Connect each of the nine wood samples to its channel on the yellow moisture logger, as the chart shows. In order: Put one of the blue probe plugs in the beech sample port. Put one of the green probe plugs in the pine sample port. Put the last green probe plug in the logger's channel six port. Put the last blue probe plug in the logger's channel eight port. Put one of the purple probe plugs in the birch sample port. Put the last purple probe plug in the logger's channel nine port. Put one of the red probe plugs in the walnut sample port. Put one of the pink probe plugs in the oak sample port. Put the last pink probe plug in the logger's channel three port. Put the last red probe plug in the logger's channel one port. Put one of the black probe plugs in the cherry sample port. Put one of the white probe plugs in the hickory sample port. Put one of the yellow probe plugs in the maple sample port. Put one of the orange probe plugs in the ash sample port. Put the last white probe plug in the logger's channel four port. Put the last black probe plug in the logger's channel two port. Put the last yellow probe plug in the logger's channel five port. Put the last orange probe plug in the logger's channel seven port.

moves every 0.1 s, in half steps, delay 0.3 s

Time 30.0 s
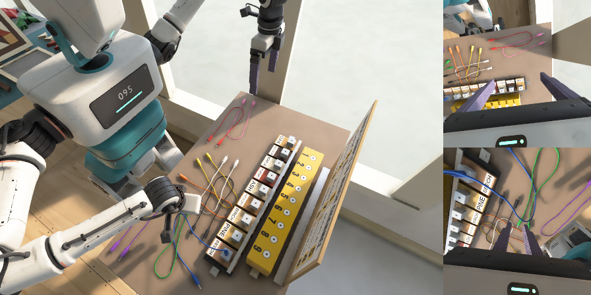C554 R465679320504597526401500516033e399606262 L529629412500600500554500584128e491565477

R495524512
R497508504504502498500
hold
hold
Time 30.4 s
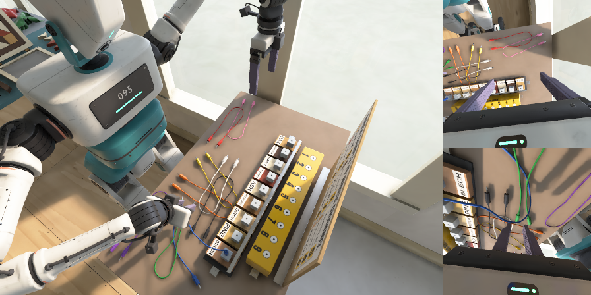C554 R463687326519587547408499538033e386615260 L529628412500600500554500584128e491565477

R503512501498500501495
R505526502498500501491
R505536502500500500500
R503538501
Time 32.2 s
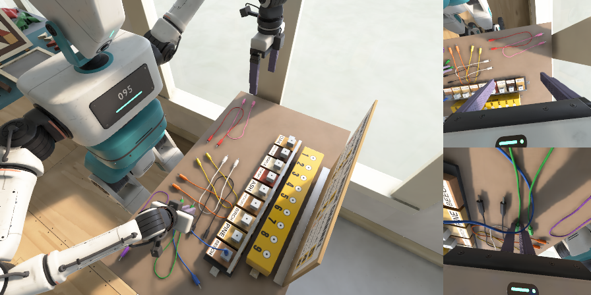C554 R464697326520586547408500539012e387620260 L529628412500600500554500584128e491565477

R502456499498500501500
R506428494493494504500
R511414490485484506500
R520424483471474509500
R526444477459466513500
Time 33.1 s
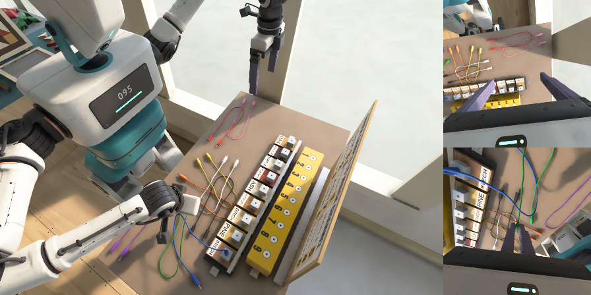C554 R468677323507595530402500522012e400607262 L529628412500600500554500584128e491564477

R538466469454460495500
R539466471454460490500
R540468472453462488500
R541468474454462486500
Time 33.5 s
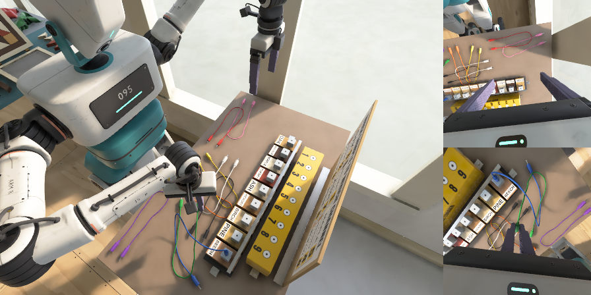C554 R475670316500600496400500492012e417595272 L529628412500600500554500584128e491565477

R542470473457460482500e513462525
R542472476459460479500
R543476479462462475500
R546482480463462472500
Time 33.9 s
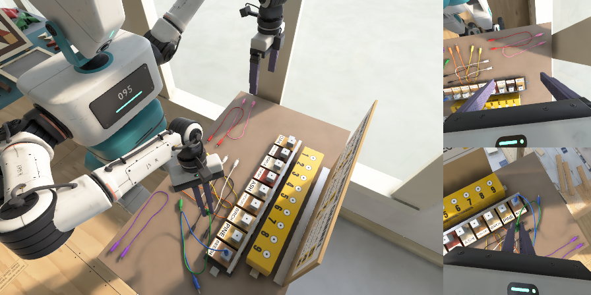C554 R484662310514592464407499463012e424587280 L529628412500600500554500584128e491565477

R550498478464462469500
R549520481468462469500
R543552487478470475500
R533574489486482482500
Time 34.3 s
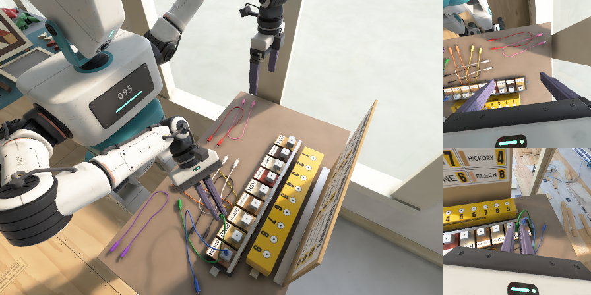C554 R493657305543573447422500437012e425582282 L529629412500600500554500584128e491564477

R521572493493490490500
R510556497
R504530498499498498500
hold
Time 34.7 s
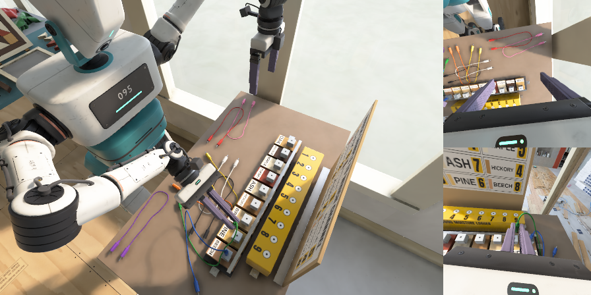C554 R502665302565555447437500423012e428590282 L529628412500600500554500584128e491565477

hold
hold
R498510496
R496520493
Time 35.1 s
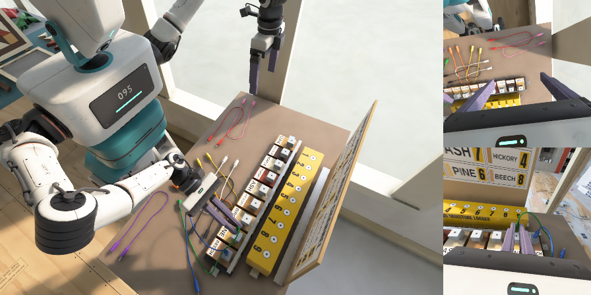C554 R504675301568551448439500420012e430596282 L529628412500600500554500584128e491564477

R497524495
R501522497
R500520500
R497520499
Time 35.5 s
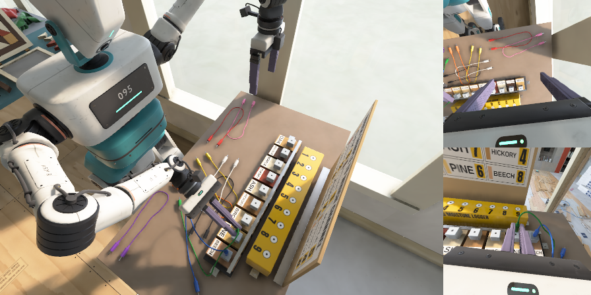C554 R503677300568551448439500421012e430597282 L529628412500600500554500584128e491565477

R499518498e497518495
Re498512496
hold
hold
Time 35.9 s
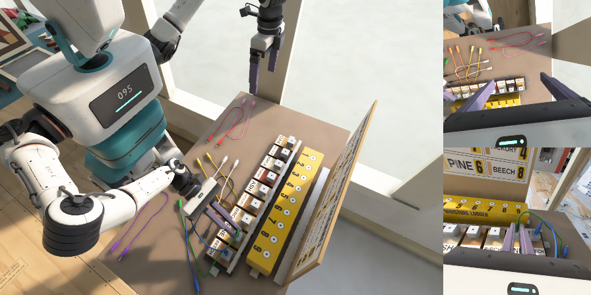C554 R504680300569550448439500420012e431600282 L529628413500600500554500584128e491564477

hold
R501516497503500505500
R501524497506500508500
R502532495508500511500
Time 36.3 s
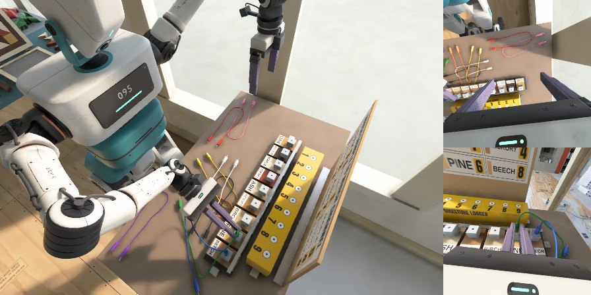C554 R504681300569550448439500420012e431602282 L529628413500600500554500584128e491564477

R502538495508500511500
R500534496507500510500
R500534496506500508500
R498534496497500499500e502534499
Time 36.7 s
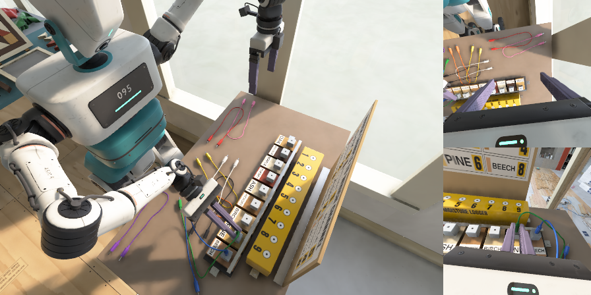C554 R504682300567553449439500421012e430601281 L529628413501600500554500584128e491564477

R497534499491500491500e503556501 Le498500501
R497530499494500494500e503542501
R497528499e500516500
R497520499e495500496
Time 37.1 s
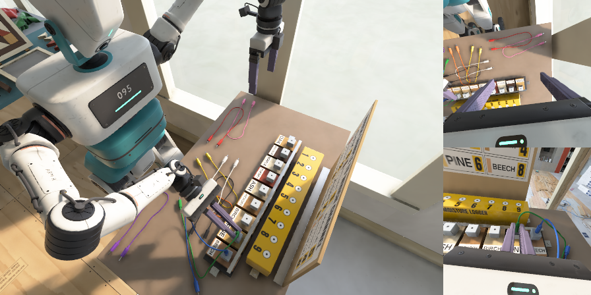C554 R504682300570548447439500421012e430604281 L529628413500600500554500584128e491565477

R497512499e494494492
R497502499506500508500
R497496499
R497494499
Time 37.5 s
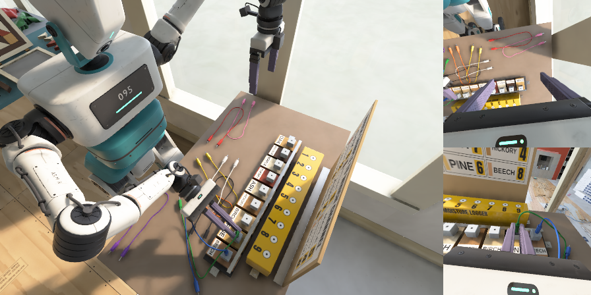C554 R504682300571544445439500421012e431608282 L529628413500600500554500584128e491565477

hold
hold
R498498501
R500502500498500501515
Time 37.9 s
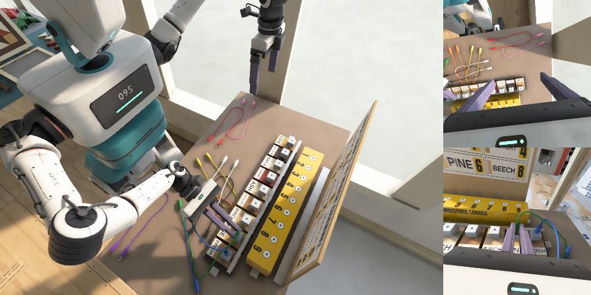C554 R504682300570548447439501420012e430607280 L529629412500600500554500584128e491565477

hold
hold
hold
hold
R500500500
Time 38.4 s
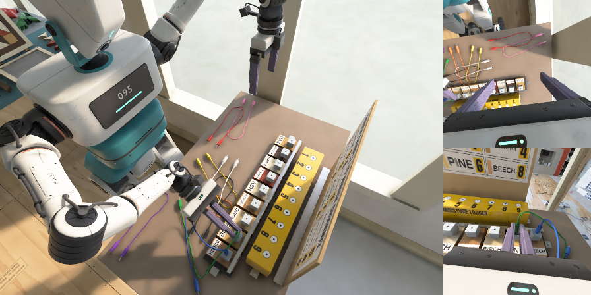C554 R504682300570548447439500420012e430607281 L529628412500600500554500584128e491564477

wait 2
R487486509
R471470522
R457452534501502502500
R447440537506504506500
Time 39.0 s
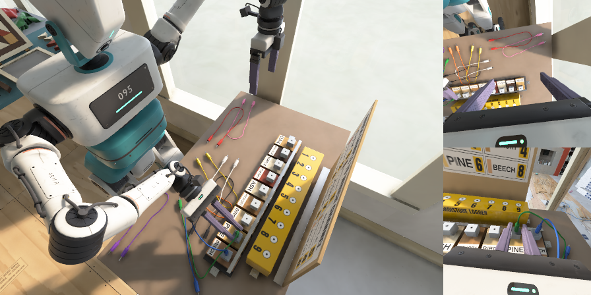C554 R504682300570548447439500420027e430607281 L529628412500600500554500584128e491564477

R449430532515508519500
R451430523527514533503
R450458522535518540500
R448494525540522542500
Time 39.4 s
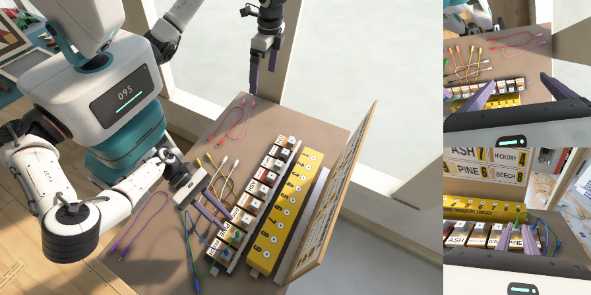C554 R495673307568551447439500421027e429602280 L529628412500600500554500584128e491564477

R446526526541526539500
R444546527543528538500
R445552529544528536500e483528482
R447550528546528532500
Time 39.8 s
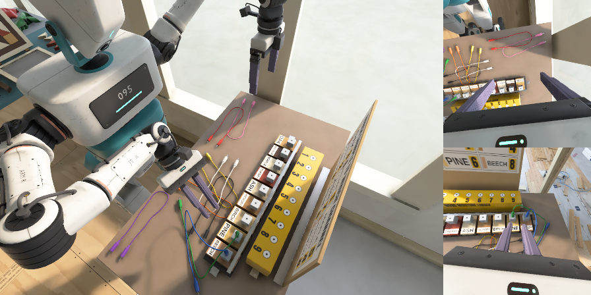C554 R484664312544578455429500430029e422593276 L529628412500600500554500584128e491565477

R449546532547526529500
R449542532549524528503
R451536532550524526500
R454534533552524522504
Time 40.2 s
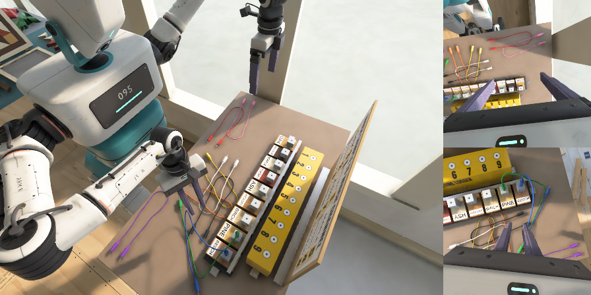C554 R472674318514597479416500446030e419599272 L529628412500600500554500584128e491564477

R456532532553524519500
R458528531551524519500
R466520525541520514500
R477514517531514508500
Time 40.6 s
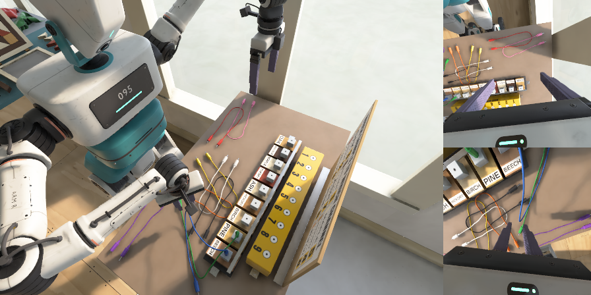C554 R461682325494599516407500462034e408610266 L529628412500600500554500584128e491564477

R489508510517506502500
hold
hold
hold
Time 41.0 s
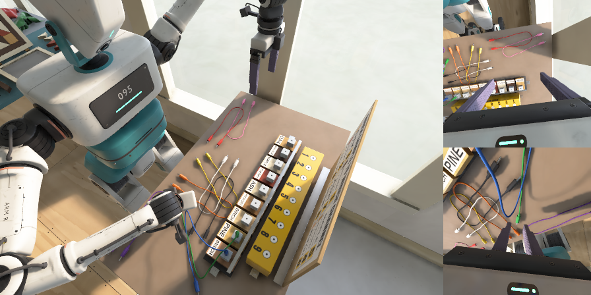C554 R454687331489587547403500477034e396620262 L529628412500600500554500584128e491564477

R496514500
R492526502501502502500e498506501
R491534500e496508500
R496536500500502500500
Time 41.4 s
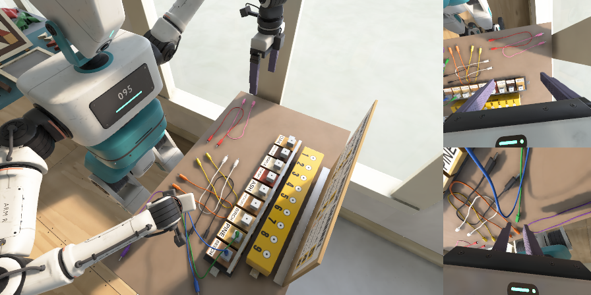C554 R454688331489586549403500477034e396620262 L529628412500600500554500584128e491564477

R496534500
R498526501
R500514500
hold
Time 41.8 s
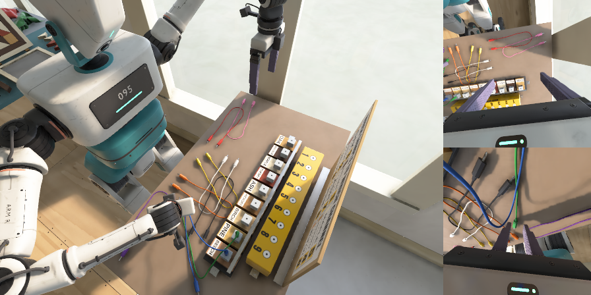C554 R452694331489586550402500478034e395622262 L529629412500600500554500584128e491565477

R500502500
R500502500499500498467
hold
hold
hold
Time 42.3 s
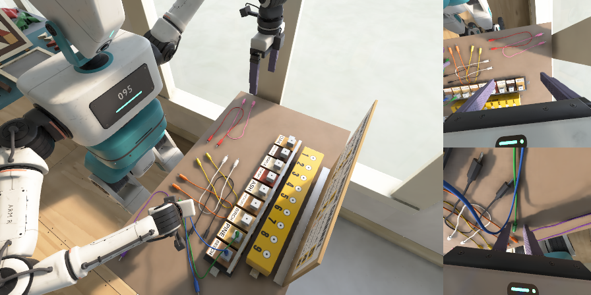C554 R452697331489586550402500478034e395624263 L529628412500600500554500584128e491564477

hold
hold
hold
hold
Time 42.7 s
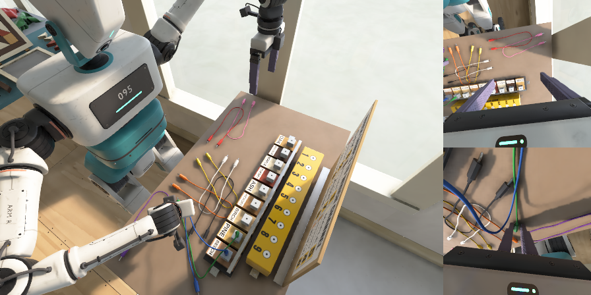C554 R452697331489586549402500478012e394624263 L529628412500600500554500584128e491564477

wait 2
R500480500
R504454500498500501500
R524434494487492498500
R549428490475484495500e566448513
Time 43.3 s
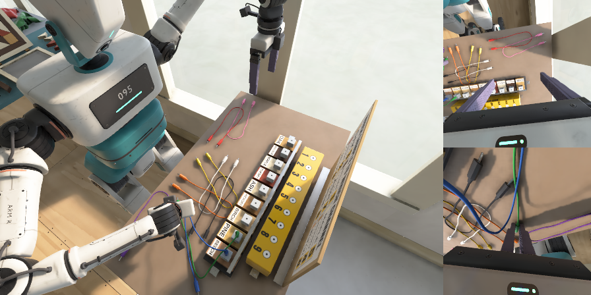C554 R452697331489586549402500478012e395624263 L529628412500600500554500584128e491565477

R573432484463476490500e591438527
R589438480456472485500e600432540
R595440479454470481500
R599438477454470477500
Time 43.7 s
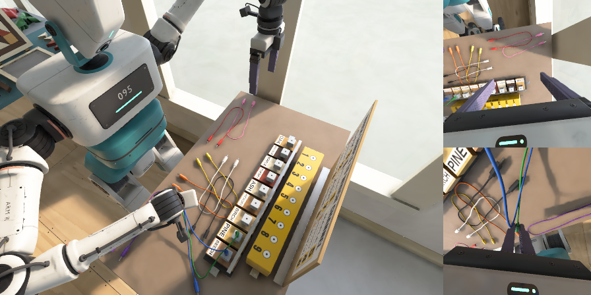C554 R457685330489591540404500473012e401617263 L529628412500600500554500584128e491564477

R603440477455468474500
R606444478456468471500
R607448480457468466500e542446550
R610452481458468463500
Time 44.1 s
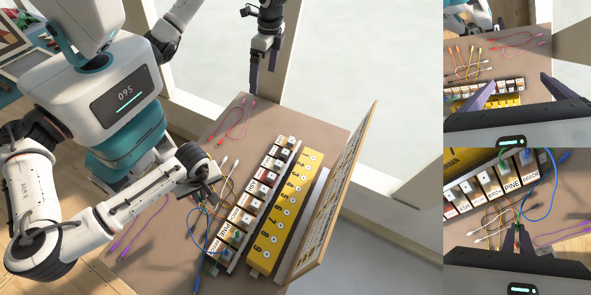C554 R477671325496600506412500452012e422603274 L529629412500600500554500584128e491565477

R612458481462466461500
R613464483465466460500
R612466486466466457500
R612472489469466453500
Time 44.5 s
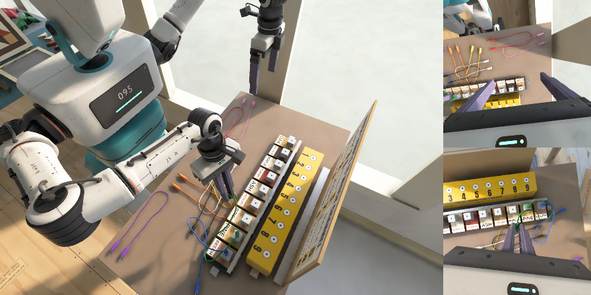C554 R498661321517596479424499435012e432592286 L529628412500600500554500584128e491564477

R610492490473468453500
R600516492477470456500e510534502
R575550497484476465500
R547576500491482478500
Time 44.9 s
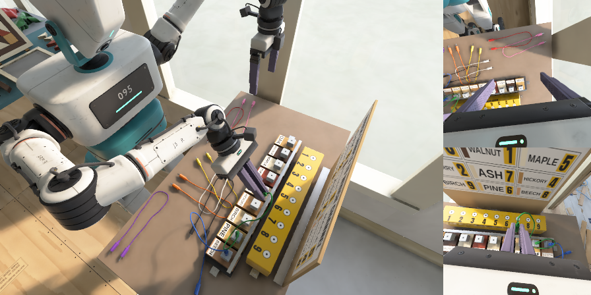C554 R525652318555575463445499417012e436590290 L529628412500600500554500584128e491564477

R523578501496490488500
R509562500
R502538499500498500500
hold
